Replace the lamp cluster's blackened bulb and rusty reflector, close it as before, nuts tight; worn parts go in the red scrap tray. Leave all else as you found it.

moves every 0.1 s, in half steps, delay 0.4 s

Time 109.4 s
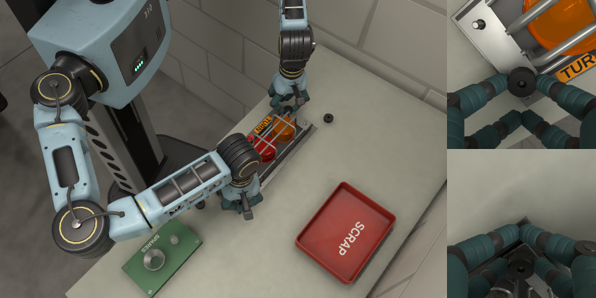C560 R502721336500600500404500471000t519491628i519505626m481518631r481481630e434665301 L534721406500600500404500471020t518518631i519482631m481494628r481506628e527659482

Rt500504498
Ri500497498 Lt500493498i500512496m500505498r500496498
R499498502500498500500t500498500i500503500m500491497r500509497 L499498502500496500500t500498499i500504499m500502499r500499499
R498498503500504500500t500491502i500511503m500499499r500502499 L499498502500502500500t500501500i500499500m500499500r500501500
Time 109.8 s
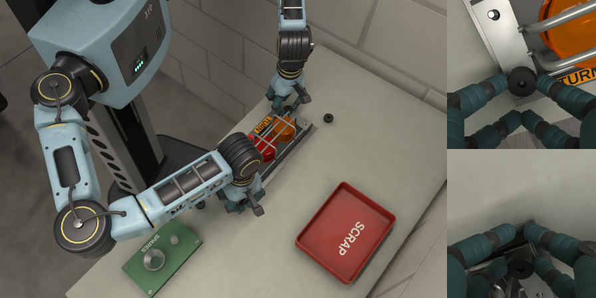C560 R502721337500600500410500456005t519488629i519510628m481518631r481480630e434665301 L533721406500600500410500456020t518518631i519482631m481494628r481506628e527659482

R492498501500544500500t500488503i500516504m500505500r500498500 L505498504500542500500t500503500i500497500m500497500r500503500
R483498500500594500500t500490503i500514504m500505501r500498501 L514500505500592500500t500504500i500496500m500496500r500504500
R477498498500632500500t500494501m500504500r500498501e484498495 L519500504498632499500e503496500
R474500501500648500500t500504501i500497501m500496501r500503501 L522500501499648502500t500496500i500505500m500494503r500506503e501494496
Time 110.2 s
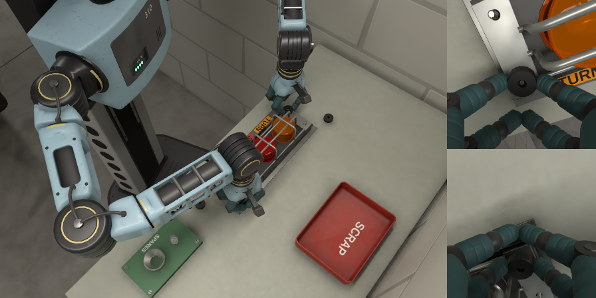C560 R502721337500600500410500456001t519490628i519507627m481517631r481480630e434665301 L533721406500600500410500456021t518519631i519482631m481494628r481507628e527659482

R475500507500650500500t500505500i500495500m500495500r500505500 L521498495499652502500t500496500i500505500e502492491
R478500509500642500500t500505500i500495500r500505500 L520498493500642500500t500496501i500505500
R486498509500604500500t500502499i500498499r500503499 L513498492498604499500t500499500i500503499m500499501r500500501
R492498507500552500500t500504498i500494497m500493497r500508497 L505500496498554499500t500495498i500508497m500506498r500494498
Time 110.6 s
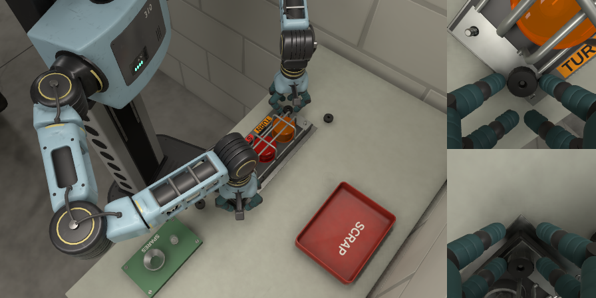C560 R500721336500600500400500505026t519478631i519521631m481522631r481478631e433665301 L535721406500600500400500505029t518523631i519478631m481490628r481511628e527659482

R503498500500476500500t500507497i500489496m500487495r500513495 L495500504500478500500t500492497i500514495m500512496r500488495
R510498493500412500500t500507497i500488495m500485494r500515494 L486500509500412500500t500491496i500515494m500512494r500487494
R518498493500370500500t500505498 L480498510500368500500t500490497i500516494m500510496r500490496e498502509
R521498495500352500500i500496498r500514495 L476498509500352500500e498502509
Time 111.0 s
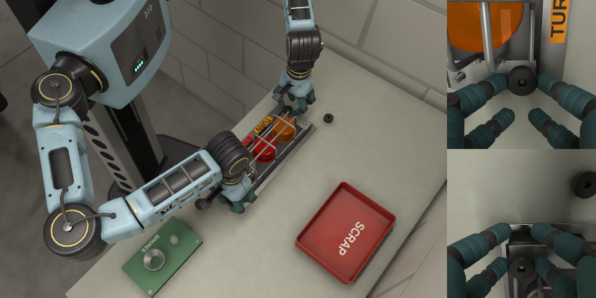C560 R497721338501600500429501570015t519484631i519516631m481519632r481480631e430666300 L539720405500600500429500570023t519520631i519481632m481486631r481514631e527658481

R523498499500350500500 L475498504500350500500e500498500
R520498503500358500500i500499500 L476498499500358500500t500493498i500512496m500505498r500495498
R514498505498396499500t500497501i500503502m500490497r500510497 L481498499500394500500t500498499i500504499m500502499r500498499
R505498504498446499500t500491502i500511503m500498499r500502499 L490498497500446500500t500501500i500499500m500499500r500501500
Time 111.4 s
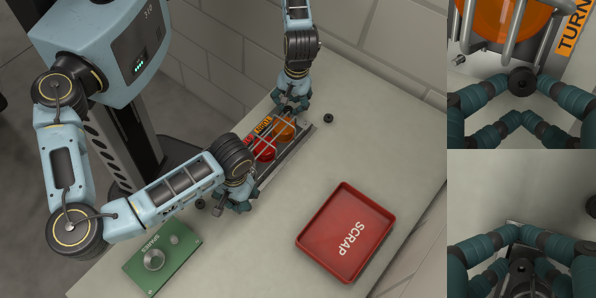C560 R499721336500600500405500532000t519491628i519505626m481518631r481482631e431666300 L537721406500600500405500531020t518519630i519482631m481494628r481506628e527659482

R494498501498522499500t500488503i500516504m500504500r500497500 L502498501500522500500t500503500i500497500m500497500r500503500
R484498498500588500500t500490502i500514503m500504500r500496500 L512498504500588500500t500504500i500496500m500496500r500504500
R476498499501632498500m500504500e482498494 L519498504500632500500e501496498
R474498501500648500500t500504500i500497501m500496500r500504500e482498494 L522500501500648500500t500496501i500505500m500494503r500506503e502494494
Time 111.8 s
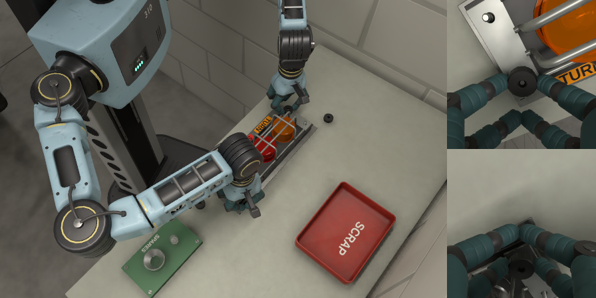C560 R502721337500600500408500460001t519490628i519506627m481518631r481481631e434665301 L533721406500600500408500460021t518520631i519482631m481493628r481506628e527659483

R475498507500650500500t500504500i500496500e486498495 L521500495500650500500t500496501i500505500e499494487
R478500509500642500500t500504500i500495500 L520500493500642500500t500495500i500505500r500504502e502496484
R485500511500604500500t500499500i500499500m500499500r500501500 L513498492500606500500t500498499i500503499m500501500r500499500
R492500507500552500500t500503499i500495498m500494498r500506498 L505498496500554500500t500495498i500508497m500507498r500493498
